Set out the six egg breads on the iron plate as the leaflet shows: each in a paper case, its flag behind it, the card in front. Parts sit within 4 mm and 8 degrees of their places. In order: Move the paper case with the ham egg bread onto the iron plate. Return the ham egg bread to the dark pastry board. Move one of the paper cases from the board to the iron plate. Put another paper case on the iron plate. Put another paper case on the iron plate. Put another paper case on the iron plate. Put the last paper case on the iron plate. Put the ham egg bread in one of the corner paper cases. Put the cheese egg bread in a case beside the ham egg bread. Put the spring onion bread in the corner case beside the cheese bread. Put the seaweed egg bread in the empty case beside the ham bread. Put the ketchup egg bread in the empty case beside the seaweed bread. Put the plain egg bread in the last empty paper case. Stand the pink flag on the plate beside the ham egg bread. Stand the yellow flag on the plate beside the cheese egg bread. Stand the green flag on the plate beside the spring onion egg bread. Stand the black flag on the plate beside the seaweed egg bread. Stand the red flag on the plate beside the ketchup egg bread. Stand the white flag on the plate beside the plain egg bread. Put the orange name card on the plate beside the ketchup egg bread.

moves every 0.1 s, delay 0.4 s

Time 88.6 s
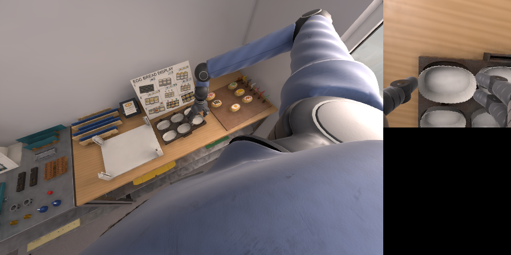C561 R511699379496600497415495447092t500441676i515555678m485555678e611564389 E469560

Rt500498500i500502500m500502500
Rt500497500i500504500m500504500
Ri500503500m500503500
Rt500499500i500503500m500503500
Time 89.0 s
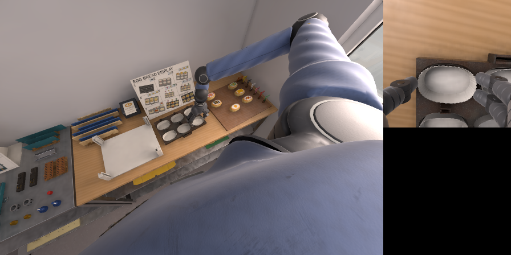C561 R512704379496600497415495447092t500441676i515556678m485555678e610566389 E469560

hold
hold
hold
hold
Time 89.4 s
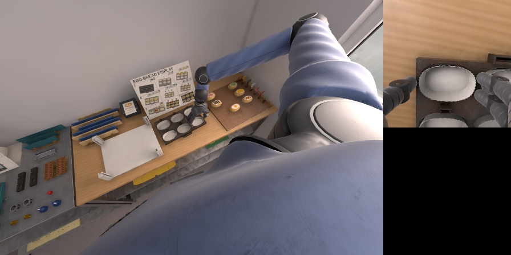C561 R512704379496600497415495447099t500438676i515559678m485559678e610566389 E469560

R500490499
R500482501t500502500m500499500
R502484506t500505500i500497500m500497500e506490498
R506489513500499499500t500502500i500498500m500498500e506491498
R511490525501498499500t500503500i500498500m500498500e510490496
R516490534t500499500m500500501
R519489541501499499500
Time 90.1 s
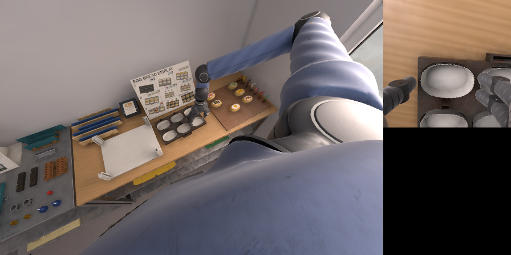C561 R512700379495600497415495447099t500438676i515560678m485560678e612564389 E469560

R521489544501498499500
R521489546501497499500
R522491546501498498500m500500499e504493498
R521494546501498498500e501493500
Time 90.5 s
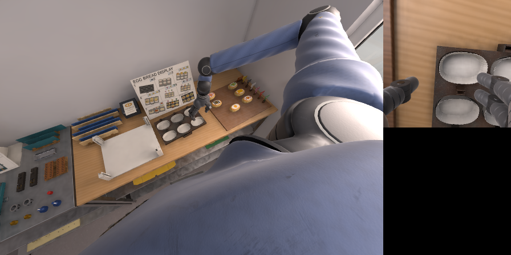C561 R517696390496600498416496445094t500442676i515558678m485558678e616560387 E469560

R521497546501498499500e499496501
R521499545502498499500
R520499542502498499500
R515498532
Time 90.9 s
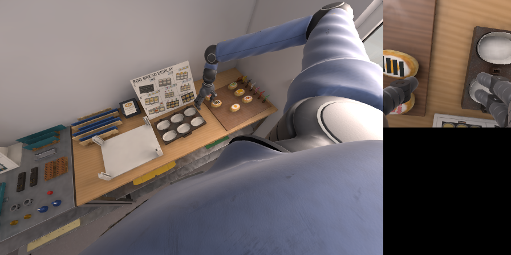C561 R526692411498600498418497443095t500441676i515558678m485558679e620557385 E469560

R510498522501499499500
R504498510
hold
hold
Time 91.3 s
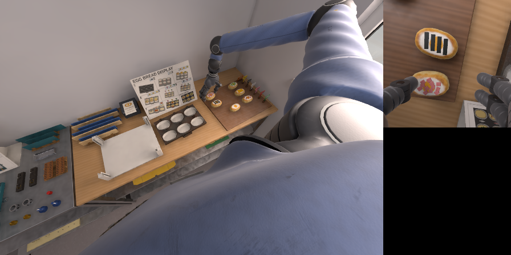C561 R535692431499600499420499440095t500441676i515558678m485558678e620554385 E469560

hold
R500507499
R500515501
R500519501
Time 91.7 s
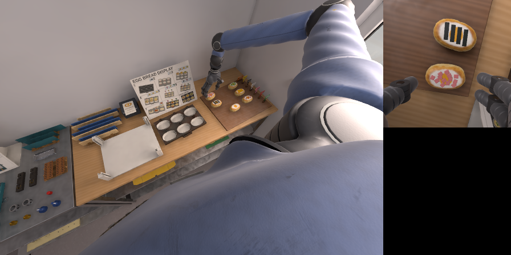C561 R538692438500600499421499439095t500441676i515558678m485558678e619555385 E469560

R501520500e490508505
R500516499501500500500
R500511498
R500505498
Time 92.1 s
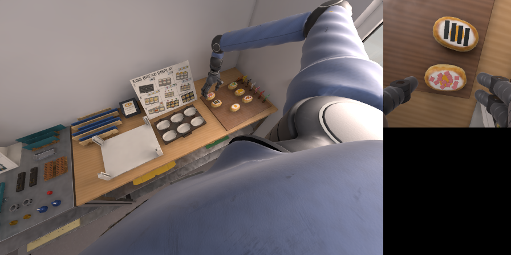C561 R538695438500600500421500439095t500441676i515558678m485558678e618556386 E469560

hold
hold
Rt500504500i500496500m500495500
Rt500510500i500495500m500494500
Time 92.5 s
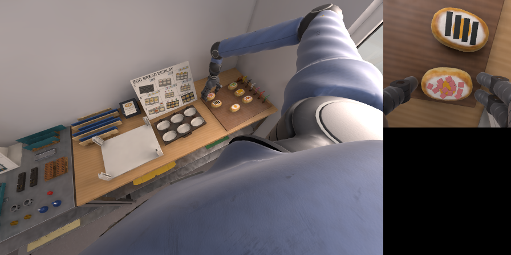C561 R538704438500600500421500439095t500441676i515558678m485558678e615559387 E469560

Ri500495500
Rt500504500i500495500m500495500
Rt500502500i500495500m500495500
Rt500501500i500499500m500499500
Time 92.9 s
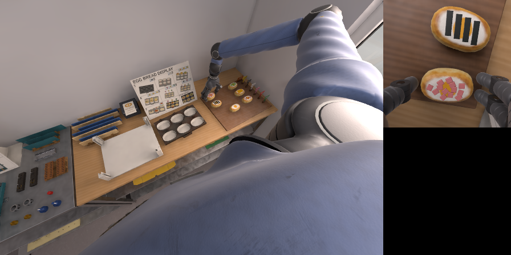C561 R538704439500600500421500439091t500442676i515556678m485556678e615560387 E469560

Rt500504500i500498500m500498500
Rt500506500i500497500m500497500
Rt500506500m500496500
Rt500506500i500496500m500496500
Rm500496500
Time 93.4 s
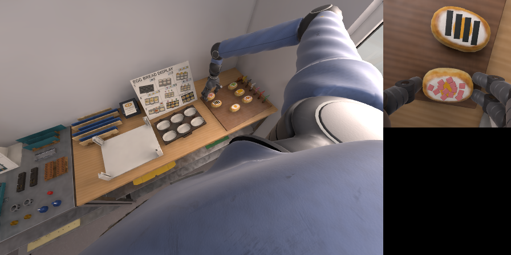C561 R538704439500600500421500439079t500449677i515551678m485550678e615560387 E469560

Rt500503500m500497500
hold
hold
Rt500501500
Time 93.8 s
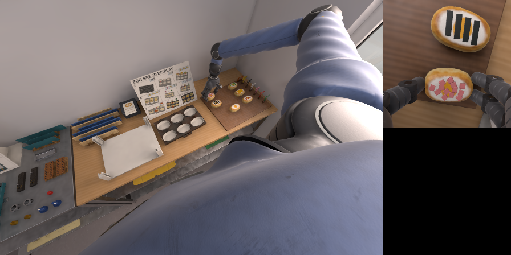C561 R538704439500600500421500439071t500454677i515548678m485548678e615560387 E469560

R499493498m500499500
R497484497
R493480493
R486483488i500499500
R478487482500501499500
R470490477
R463491472500501500500e483500509
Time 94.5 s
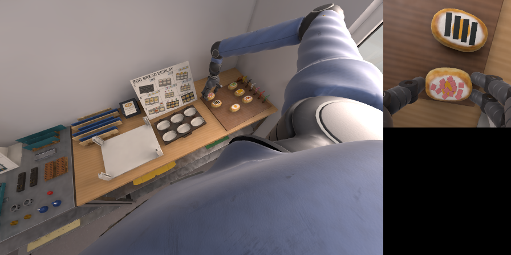C561 R538702438500600500421500439071t500454677i515548678m485547678e616559386 E469560

R460491469t500501500e481498510
R460491468500501500500e477501511
R459490467499502500500e476502511
R459491468499502500500
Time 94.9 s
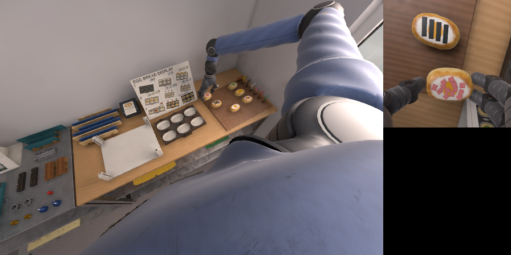C561 R529696431500600501420501440071t500454677i515548678m485547678e614558388 E469560

R459493469
R459494468500501500500
R458495467500501500500e468505511
R459497467500501500500e464504511
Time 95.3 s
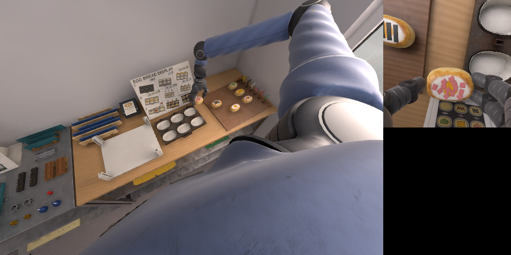C561 R511693418500600501419501442071t500454677i515548678m485547678e605557392 E469560

R459498467499501500500e463505510
R459500468499502500500e461507509
R459502468e460509508
R459504467500501500500e459512506
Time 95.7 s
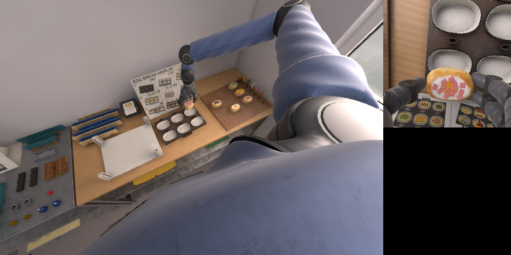C561 R493690404500600501418501443071t500454677i515548678m485547678e591559397 E469560

R459504468e457513504
R459504468500501501500e458510503
R460504469500501501500
R466503473500501501500
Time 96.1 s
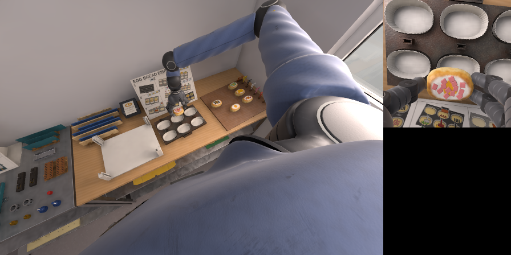C561 R476691390500600500416500445071t500454677i515548678m485547678e573561402 E469560

R476502480500501500500
R486501488
R495499495
hold
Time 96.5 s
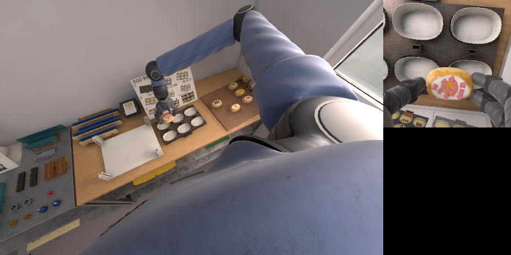C561 R458694376500600500416500446071t500454677i515548678m485547678e554566403 E469560

R500498499
hold
hold
R499506499
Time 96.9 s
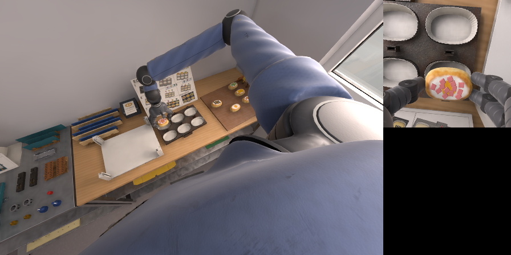C561 R452695371500600500415500447071t500454677i515548678m485547678e546568403 E469560

R499514500
R500515500
R500512499
R500506499t500498500i500501500m500501500
